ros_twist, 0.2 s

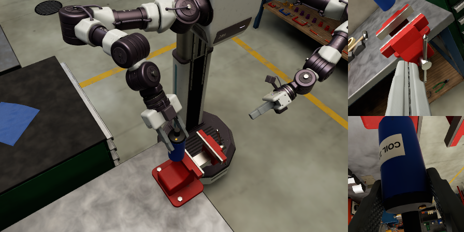R 416 -463 236, 60 12 -79, -20 98 0, 53. L 439 -177 173, -12 -93 -36, -58 36 -73, 0. Camera 774 -730 950, -50 35 -79, 56 83 1

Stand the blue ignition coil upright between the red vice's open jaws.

right_twist: {linear: {x: 0.058, y: 0.221, z: -0.005}, angular: {x: 0.01, y: -0.03, z: 0.57}}
right_gripper: {position: 0.044}
left_twist: {linear: {x: 0.004, y: -0.045, z: -0.129}, angular: {x: -0.62, y: 0.22, z: 0.25}}
left_gripper: {position: 0.000}
